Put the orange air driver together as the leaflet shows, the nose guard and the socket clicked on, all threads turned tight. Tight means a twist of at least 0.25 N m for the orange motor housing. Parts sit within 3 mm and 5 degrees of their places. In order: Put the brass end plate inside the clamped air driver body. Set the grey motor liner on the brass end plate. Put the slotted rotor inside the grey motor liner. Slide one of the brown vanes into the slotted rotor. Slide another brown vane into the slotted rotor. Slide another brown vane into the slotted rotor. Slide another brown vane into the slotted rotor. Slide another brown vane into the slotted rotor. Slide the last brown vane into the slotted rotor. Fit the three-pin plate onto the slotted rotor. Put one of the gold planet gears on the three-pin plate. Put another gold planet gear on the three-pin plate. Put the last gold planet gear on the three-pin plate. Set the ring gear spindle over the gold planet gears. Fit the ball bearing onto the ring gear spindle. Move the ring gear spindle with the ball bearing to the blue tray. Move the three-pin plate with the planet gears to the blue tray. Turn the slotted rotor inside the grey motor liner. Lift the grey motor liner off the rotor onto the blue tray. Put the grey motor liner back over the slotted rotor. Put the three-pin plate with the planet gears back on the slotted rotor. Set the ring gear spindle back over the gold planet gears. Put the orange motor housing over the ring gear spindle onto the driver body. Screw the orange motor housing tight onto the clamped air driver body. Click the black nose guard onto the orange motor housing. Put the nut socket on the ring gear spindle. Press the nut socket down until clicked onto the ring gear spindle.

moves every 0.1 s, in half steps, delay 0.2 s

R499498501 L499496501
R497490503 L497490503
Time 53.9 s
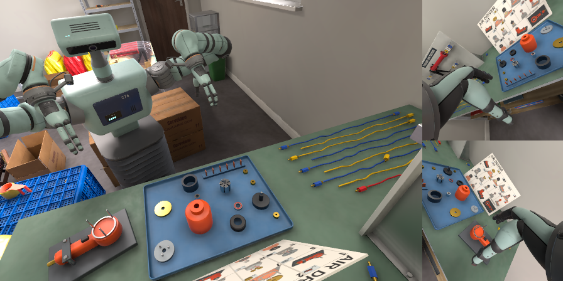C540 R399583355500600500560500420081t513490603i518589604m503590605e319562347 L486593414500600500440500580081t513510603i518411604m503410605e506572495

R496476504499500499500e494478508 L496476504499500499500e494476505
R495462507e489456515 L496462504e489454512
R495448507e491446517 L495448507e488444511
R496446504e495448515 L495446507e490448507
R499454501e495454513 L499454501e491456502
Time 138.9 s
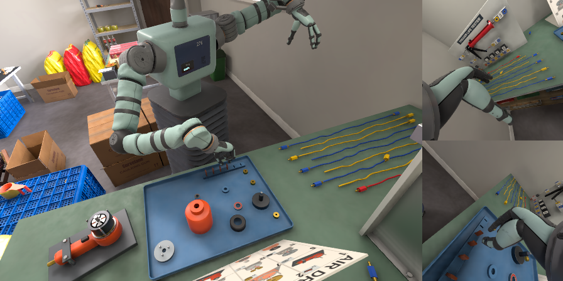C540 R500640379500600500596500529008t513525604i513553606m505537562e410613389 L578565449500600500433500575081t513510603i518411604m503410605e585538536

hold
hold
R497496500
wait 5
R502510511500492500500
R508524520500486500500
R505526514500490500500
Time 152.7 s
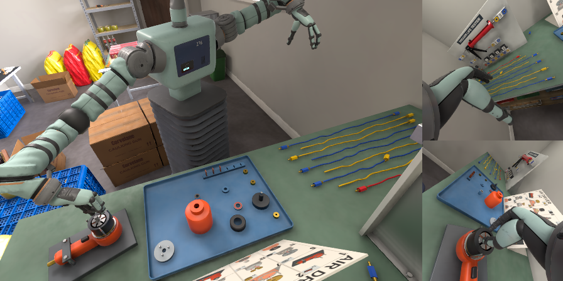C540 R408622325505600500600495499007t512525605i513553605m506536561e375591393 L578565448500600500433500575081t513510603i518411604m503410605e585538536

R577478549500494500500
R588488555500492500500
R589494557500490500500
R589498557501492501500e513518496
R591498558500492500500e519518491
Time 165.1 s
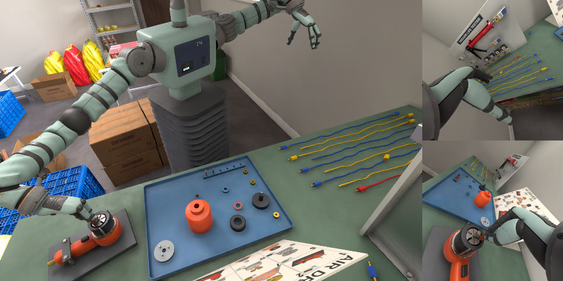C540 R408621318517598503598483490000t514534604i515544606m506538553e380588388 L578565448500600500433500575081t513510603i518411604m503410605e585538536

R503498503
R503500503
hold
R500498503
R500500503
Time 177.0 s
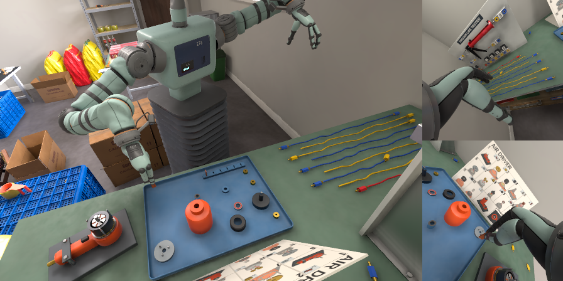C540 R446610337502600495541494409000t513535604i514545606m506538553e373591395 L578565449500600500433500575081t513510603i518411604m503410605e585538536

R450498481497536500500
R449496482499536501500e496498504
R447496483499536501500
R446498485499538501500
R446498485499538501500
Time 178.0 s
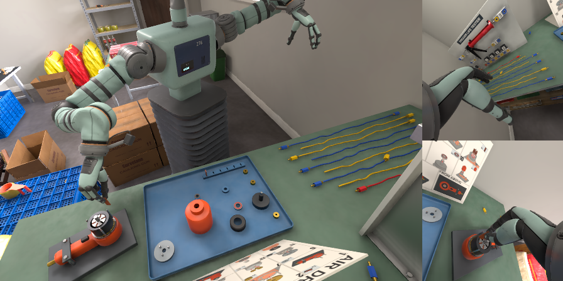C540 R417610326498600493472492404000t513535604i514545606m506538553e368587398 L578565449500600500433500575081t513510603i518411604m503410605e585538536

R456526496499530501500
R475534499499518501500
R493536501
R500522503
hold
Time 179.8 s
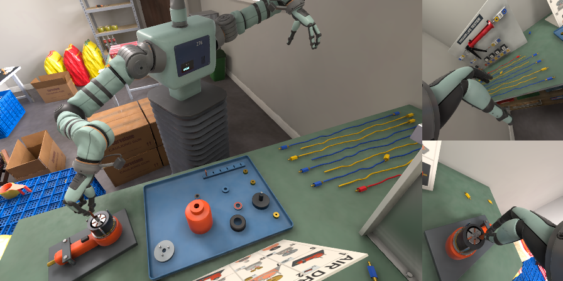C540 R405620324495599491446490417000t513534604i514544605m506538553e367590401 L578565449500600500433500575081t513510603i518411604m503410605e585538536

R499500501
R499500501
R499500501
R499500501
hold
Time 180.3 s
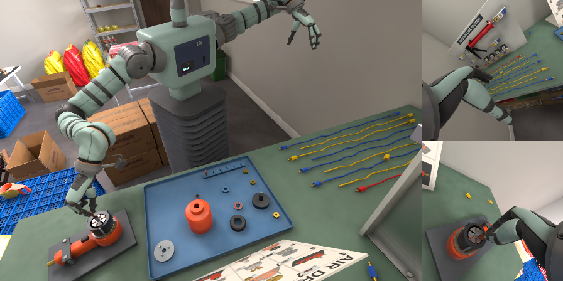C540 R405621324495599490446489416000t513534604i514544605m506538553e367591401 L578565449500600500433500575081t513510603i518411604m503410605e585538536

R500498503
R500498503
hold
hold
R500500503
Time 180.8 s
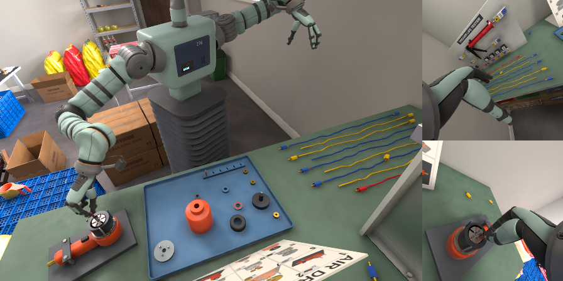C540 R405622324495599490446489416000t513534604i514544605m506538553e367591402 L578565449500600500433500575081t513510603i518411604m503410605e585538536

R500504503
R500506503
R500508503
R500508503
R500508503
R500506503
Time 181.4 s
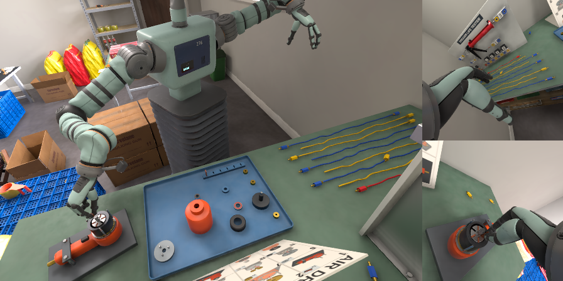C540 R405624324495599490446489416000t513534604i514544605m506538553e367592402 L578565449500600500433500575081t513510603i518411604m503410605e585538536

R500506503
hold
hold
R499496501
hold
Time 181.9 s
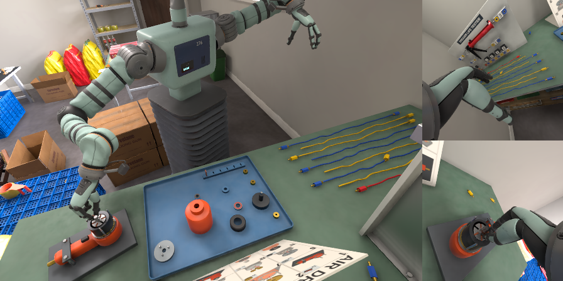C540 R405626324495599490446489416000t513534604i514544605m506538553e367593402 L578565449500600500433500575081t513510603i518411604m503410605e585538536

hold
hold
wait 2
Rt502505498i501494498
Rt500501500i500499500
Rt500499500i500501500
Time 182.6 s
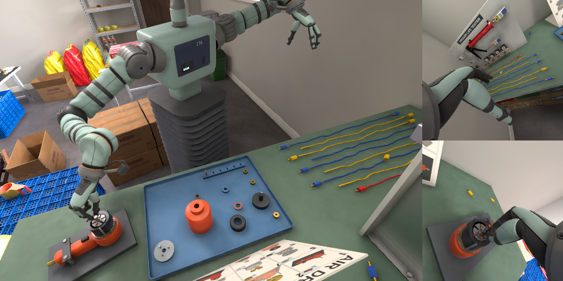C540 R405626324495599490446489416000t513534604i514544605m506538553e367593402 L578565449500600500433500575081t513510603i518411604m503410605e585538536

Rt500498500i500501500
R500496503t500498500i500502500
Rt500497500i499503500
Rt500493500i499507499m500499503
Rt500494500i499506500m500498504
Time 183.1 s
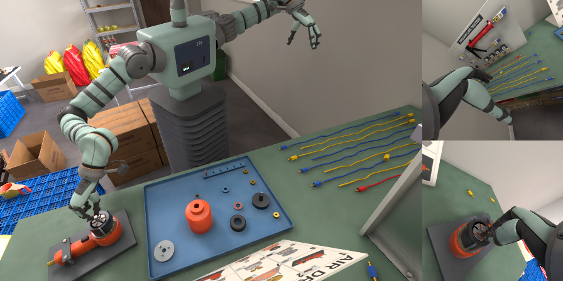C540 R405626324495599490446489416000t513532605i514547606m506538553e367593402 L578565449500600500433500575081t513510603i518411604m503410605e585538536

Rm500499506
Rt500496500
R501484501t500496500m500500504
R501460501500498500500m499501503
R507440507500488500500t500499500m499500502
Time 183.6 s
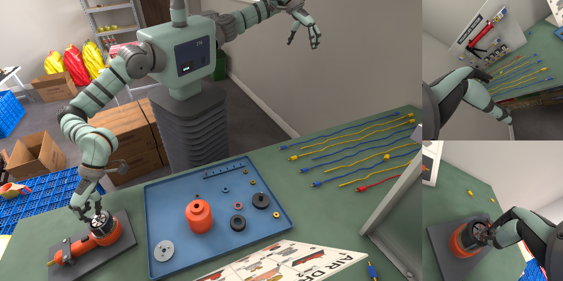C540 R405626324495599490446489416005t513527604i513553606m506536559e367593402 L578565449500600500433500575081t513510603i518411604m503410605e585538536

R518432516500476500500t500501500m500500502
R530440521500468500500
R538460525501464499500m500500501
R543474526501462499500t500501500
R545484526503464500500
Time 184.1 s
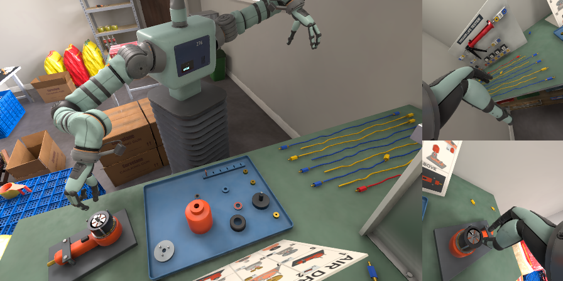C540 R409612327497599490460489409008t513525604i513553606m505536562e365587402 L578565449500600500433500575081t513510603i518411604m503410605e585538536

R547488525503464500500
R547492525501464499500
R547496525501464499500
R547496525501462499500
R547496525500462500500
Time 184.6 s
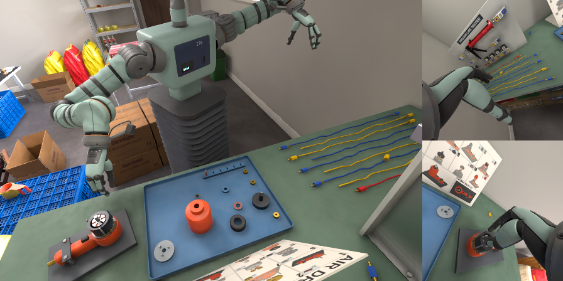C540 R422609333500600491494491401007t513525604i513553606m505536562e364587403 L578565449500600500433500575081t513510603i518411604m503410605e585538536

R548498524501464501500
R547498522503464500500
R547496522501464499500
R547496525501464499500e515512489
R547496525503462500500
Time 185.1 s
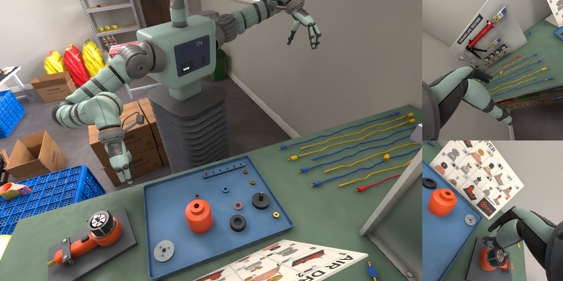C540 R435609339502600493530493405007t513525604i513553606m505536562e366588401 L578565449500600500433500575081t513510603i518411604m503410605e585538536

R547496525501462501500
R547496525500464500500
R545496526501464499500
R545498529503464500500
R545498529501464501500e522506480
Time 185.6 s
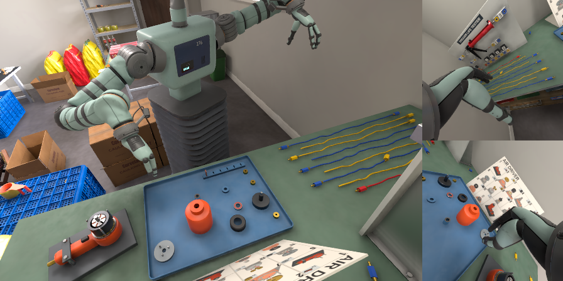C540 R448609346503600495561494421007t513526604i513553606m505536562e370589398 L578565449500600500433500575081t513510603i518411604m503410605e585538536

R542496529501462501500e525508480
R544496530501462501500
R542496532501464501500
R539498535500464500500
R539500537501464499500
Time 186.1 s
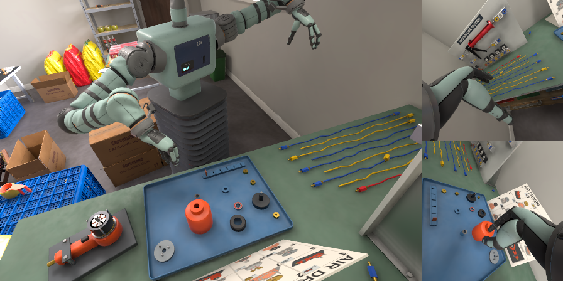C540 R461609354503600498585497447007t513526604i513553606m505536562e376590392 L578565449500600500433500575081t513510603i518411604m503410605e585538536

R539502537503464500500e532514482
R538508539501462501500
R535518539500462500500
R531526540500464500500
R526542538500464503500
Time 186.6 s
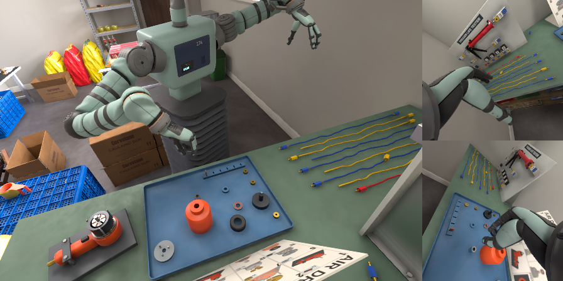C540 R472610363502600500598498480007t513526604i513553606m505536562e383592387 L578565449500600500433500575081t513510603i518411604m503410605e585538536

R522562534500464503500e531548510
R516576523500464500500e529558520
R506586513500466500500e523554525
R501580507500474500500e519546524
R500562503499486501500e513534520
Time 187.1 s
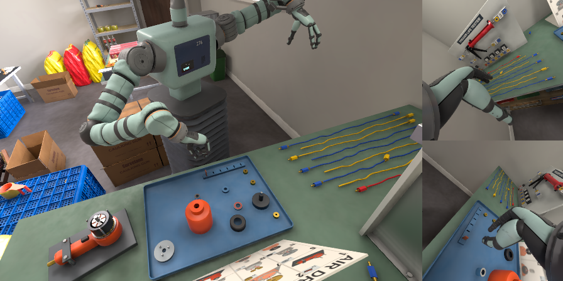C540 R479625372501600500599500515007t513526604i513553606m505536562e391602389 L578565449500600500433500575081t513510603i518411604m503410605e585538536

R499538501499494501500
R499514501
hold
hold
hold
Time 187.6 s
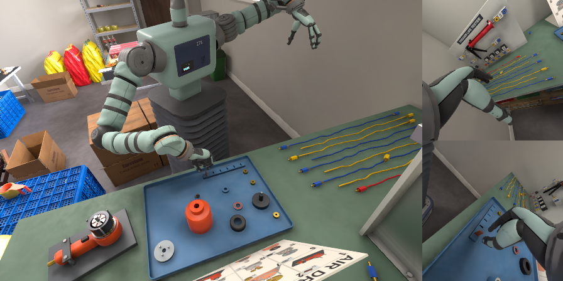C540 R480640373500600500596500528007t513526604i513553606m505536562e393610394 L578565449500600500433500575081t513510603i518411604m503410605e585538536

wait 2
R502510511500492500500
R503522519500486500500
R504524513
R501520504500498500500
R500510503
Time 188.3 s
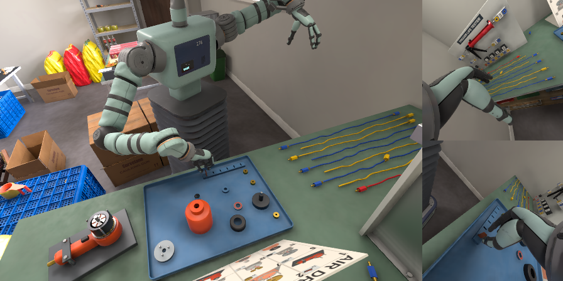C540 R480643375500600500594500534007t513526604i513553606m505536562e394612394 L578565449500600500433500575081t513510603i518411604m503410605e585538536

hold
hold
R499496501t500502500i500496500
Rt500504500i501494500
Rt500504500i501493499
Rt500504500i501493499
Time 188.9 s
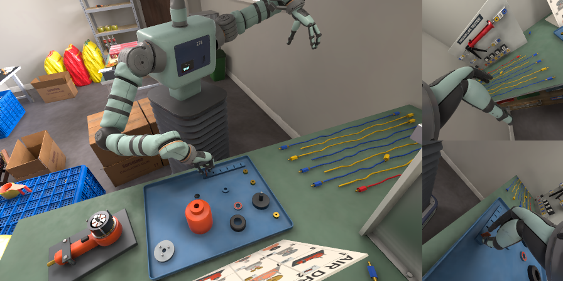C540 R480646375500600500594500534006t513526604i513553606m505536562e395613395 L578565449500600500433500575081t513510603i518411604m503410605e585538536

Rt500504500i501494499
Rt500504500
Rt500504500i500498500
Rt500503499i500497499
Rt500507497i501492497m500500498
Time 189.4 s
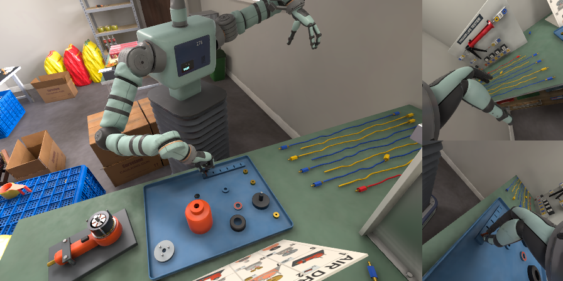C540 R480646375500600500594500534000t513531605i514544605m505536562e395613395 L578565449500600500433500575081t513510603i518411604m503410605e585538536

Rt501511496i502488495m500500497
Rt501511496
Rt501511496i502489495m500500497
Rm500500497
hold
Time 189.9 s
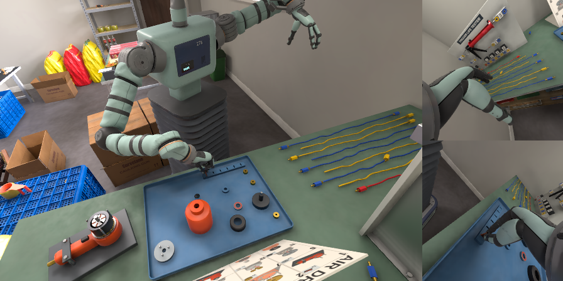C540 R481646375500600500594500534000t513532604i514543605m505536560e395613395 L578565449500600500433500575081t513510603i518411604m503410605e585538536

Rm500500497
R499494501
R499472501
R499448501500504500500m500500498
R499426501500516500500e491472478
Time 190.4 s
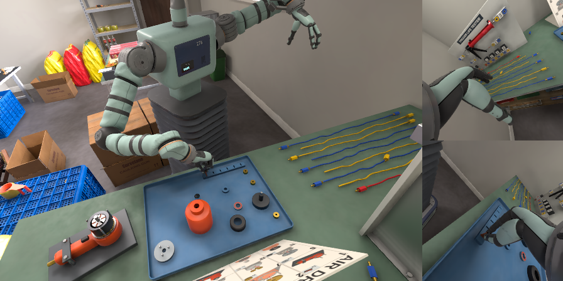C540 R481645375500600500594500534000t513533604i514543605m505537556e395613395 L578565449500600500433500575081t513510603i518411604m503410605e585538536

R497410500501528499500
R495406494500534497500m500501498
R491410487500536497500
R483426475501536499500e482456484
R478442466501536499500e482466492
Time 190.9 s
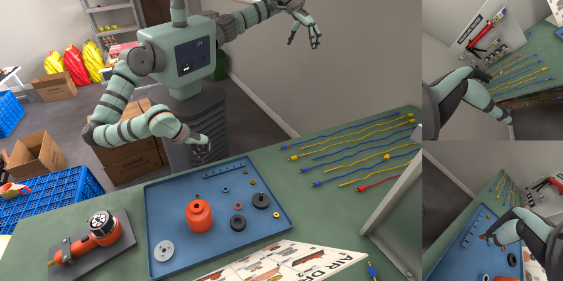C540 R480623374501600500599499512000t512533604i514543605m505537553e391603389 L578565449500600500433500575081t513510603i518411604m503410605e585538536

R473458465499536499500
R471472465499536499500
R468482464500536500500
R466488463500536500500
R465492464499536499500e480496513
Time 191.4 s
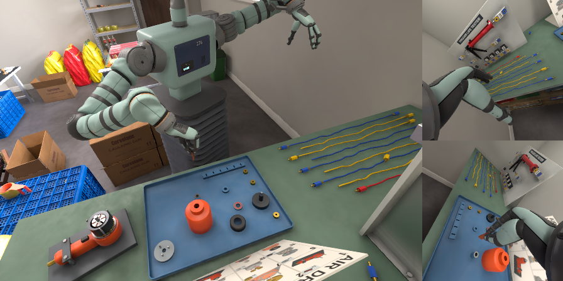C540 R473611364502600499597498478000t512533604i514543605m505538553e384593387 L578565449500600500433500575081t513510603i518411604m503410605e585538536

R462494467499536499500e479500516
R460496468499536499500
R460498468499536499500
R460498471497536500500
R459498472499536501500
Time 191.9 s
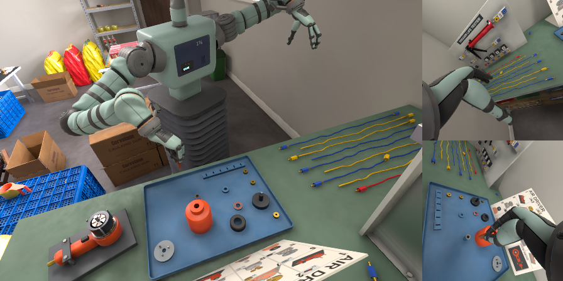C540 R463610354503600499584497446000t512533604i514543605m505538553e378591391 L578565449500600500433500575081t513510603i518411604m503410605e585538536

R459496472500536500500
R459496475499536499500e487500512
R457498477497536500500e487500512
R457498477497536500500e490496509
R456496475499536501500e490494507
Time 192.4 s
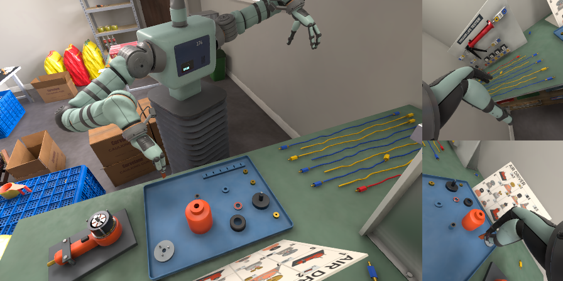C540 R452610346503600497560495420000t512533604i514543605m505538553e372589395 L578565449500600500433500575081t513510603i518411604m503410605e585538536

R456496478499536501500
R456496478497536500500
R456496478497536500500t503511496i502489496
R456498478499538501500
R456496478499538501500
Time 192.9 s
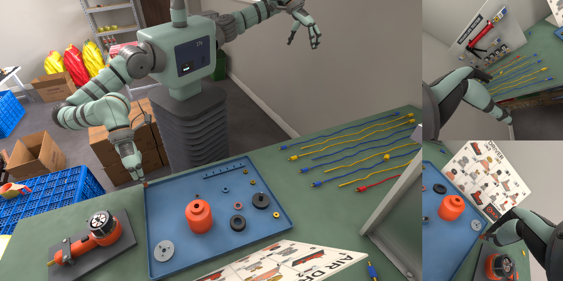C540 R440610339502600494529494405000t512533604i514543605m505538553e369587398 L578565449500600500433500575081t513510603i518411604m503410605e585538536

R456496478497536500500
R456498478497536500500
R456498478499536501500
R457498477499536501500e505494493
R457498477499536501500
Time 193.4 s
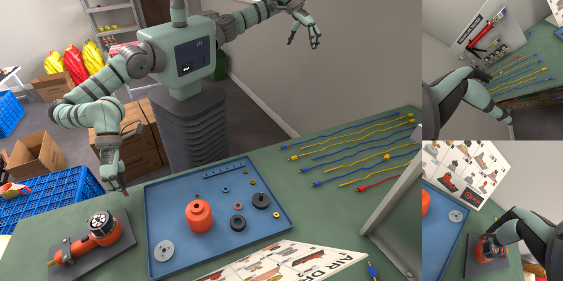C540 R427610332500600493494493400000t513533604i514543605m505538553e367584398 L578565449500600500433500575081t513510603i518411604m503410605e585538536

R457498477499536501500
R459500475499536501500
R459504475499536501500
R463514477499534501500
R470526482499530501500
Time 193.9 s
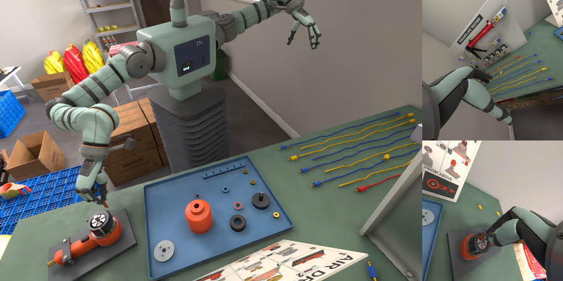C540 R416610324497600492461492408000t513533604i514543605m505538553e368582396 L578565449500600500433500575081t513510603i518411604m503410605e585538536

R482534489499518501500
R494536497
R500522503
hold
hold
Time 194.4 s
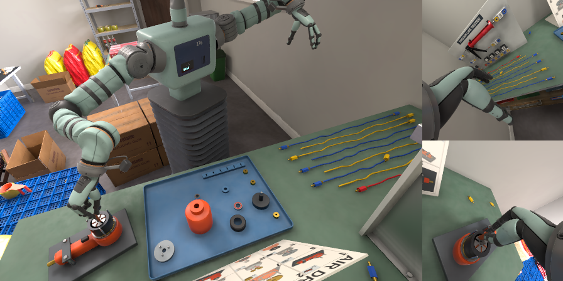C540 R410619320494600493445491417000t513533604i514543605m505538553e370584394 L578565448500600500433500575081t513510603i518411604m503410605e585538536

R500496503
hold
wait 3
R498498504499504493500
R497502503499506490500
R499502501
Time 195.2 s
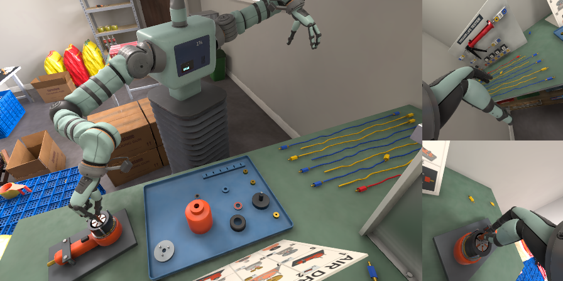C540 R410620321495600492445491417000t513533604i514543605m505538553e370584395 L578565449500600500433500575081t513510603i518411604m503410605e585538536

R500500503
R500500503499500499500
R499498501
R497498500
R499500501
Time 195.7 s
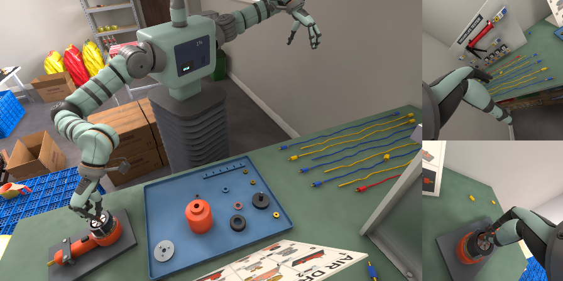C540 R410621321499600492443493418000t513533604i514543605m505538553e370586396 L578565449500600500433500575081t513510603i518411604m503410605e585538536

R500500503
R500500503
hold
hold
hold
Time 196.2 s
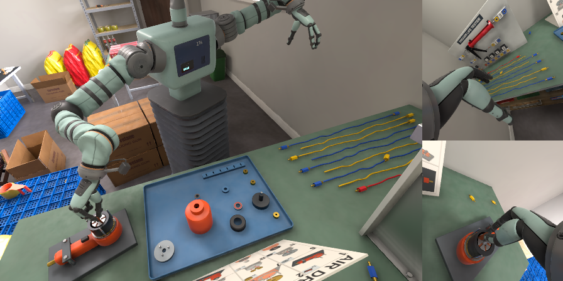C540 R410622320499600492443493418000t513533604i514543605m505538553e370586396 L578565449500600500433500575081t513510603i518411604m503410605e585538536

R500498503
R500504503
R500508503
R500508503
R500508503
R500506503
R500506503t503510497i502488495
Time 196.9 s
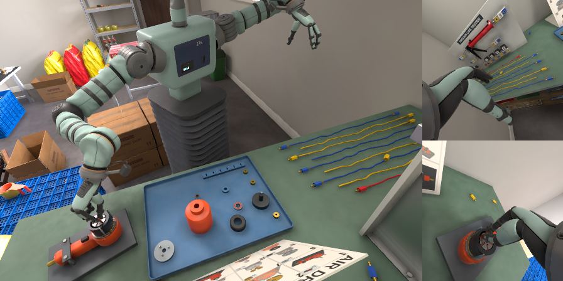C540 R410624321499600492443493418000t513533604i514543605m505538553e370587396 L578565449500600500433500575081t513510603i518411604m503410605e585538536

R499506501
R499502501
hold
hold
Rt501506498i500493497
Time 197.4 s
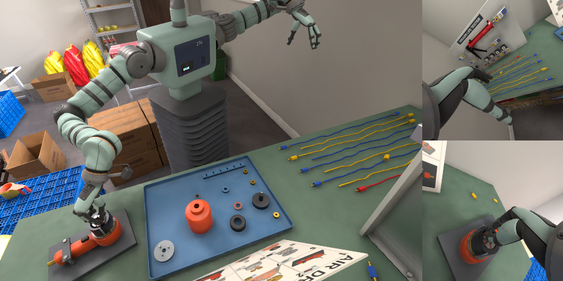C540 R410626320499600492443493418000t514532604i516543605m505538553e370588396 L578565449500600500433500575081t513510603i518411604m503410605e585538536

Rt500501500i500499500
R500494503t500499500i500501500
Rt500498500i500501500
Rt500498500i500502500
Rt500497500i500503500
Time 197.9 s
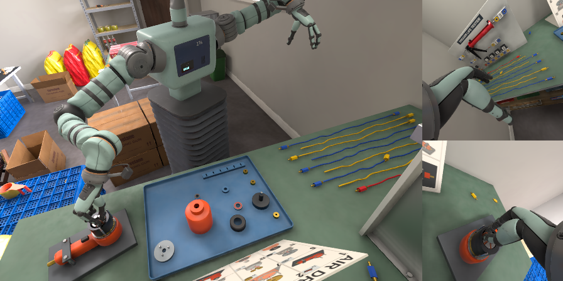C540 R410626321499600492443493418000t514531605i516544606m505538553e370588396 L578565449500600500433500575081t513510603i518411604m503410605e585538536

Rt500494500i499508500m500499503
Rt500496500i498507500m500499506
Rm500499507
Ri498503500
Rm500500504
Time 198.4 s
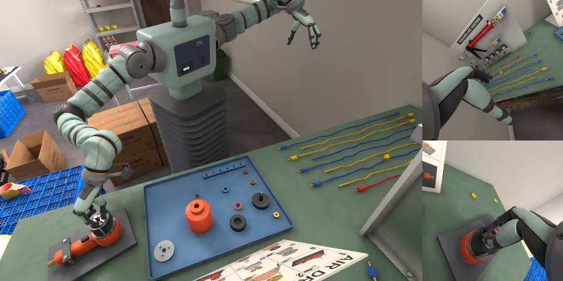C540 R410626321499600492443493418005t513526605i515550606m505537555e370588396 L578565449500600500433500575081t513510603i518411604m503410605e585538536

Rt499500500m500500502
R500490503m500500502
R500478503
R500468503
R500464503
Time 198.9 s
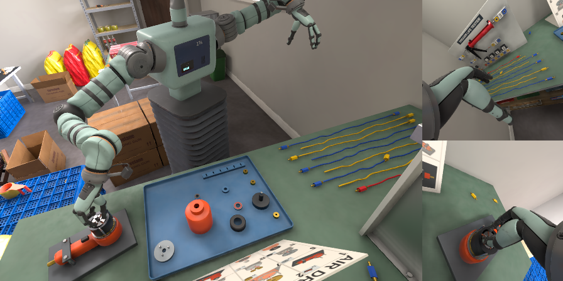C540 R410625321499600492443493418007t513525605i513553606m505536561e370588396 L578565449500600500433500575081t513510603i518411604m503410605e585538536

R500470503
hold
hold
R499496501
hold
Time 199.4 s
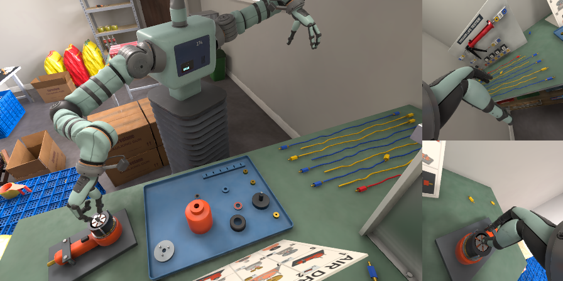C540 R410619321499600492443493418007t513526605i513553606m505536562e370585395 L578565449500600500433500575081t513510603i518411604m503410605e585538536

Rt500499500i499501500m500500501
Rt500493502i500509502m500501509
Rt500480502i502522502m499510528
Rt500470500i505528500m499534540
Rt500471497i506526497m500545534
Ri505516496m501544516
Rm501528503
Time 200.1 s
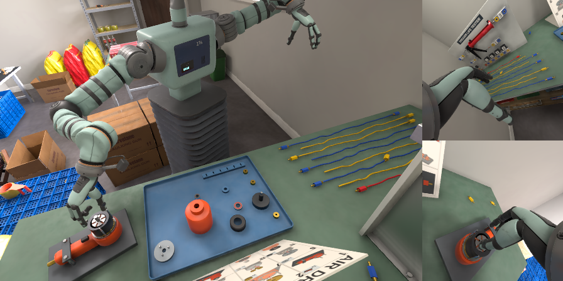C540 R410619321499600492443493418037t512509607i515573608m504544589e370585395 L578565449500600500433500575081t513510603i518411604m503410605e585538536

hold
Ri501503499
Rt500504501i501501500m500499500
R513488499500492500500t500507501i501497500m500495500
R531476493501482501500
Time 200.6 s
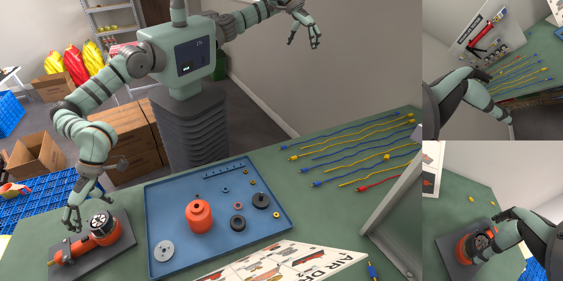C540 R410619320499600492443493418081t512490603i519586605m505590605e370585395 L578565449500600500433500575081t513510603i518411604m503410605e585538536

R546476488503472500500i500496500m500495500
R557484486503466500500i500501500m500499500
R562490485503464500500t500506501i500498500m500497500
R563494483501464499500t500501500i500499500
R563498483501464499500t500504500i500498500
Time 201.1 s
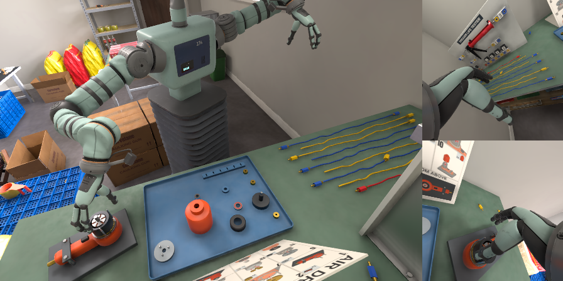C540 R420615318500600494460494409074t512497604i520582606m505584605e373584392 L578565449500600500433500575081t513510603i518411604m503410605e585538536

R562502485503464500500t500497500
R562512485503464500500t500498500
R562524485503464500500
R556544487503466500500
R546568488503466500500
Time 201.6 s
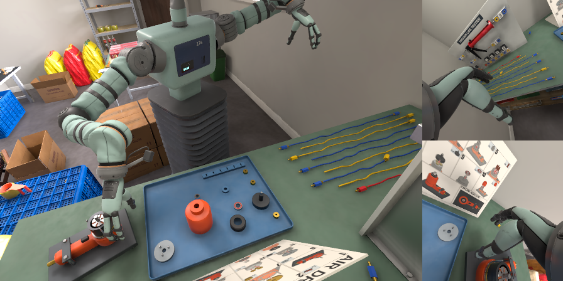C540 R437617313501600497493497400071t512498605i520581606m505582605e382587386 L578565449500600500433500575081t513510603i518411604m503410605e585538536

R529584493500468500500
R513588499500472500500
R503576503500482500500
R500558503500490500500
R500534503
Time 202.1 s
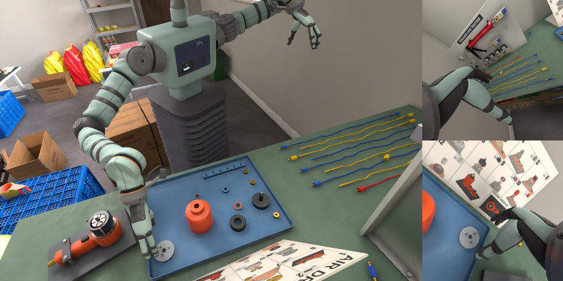C540 R448636310500600500524500403071t512498605i520581606m505582605e390596386 L578565449500600500433500575081t513510603i518411604m503410605e585538536

hold
hold
hold
hold
hold
R499498501
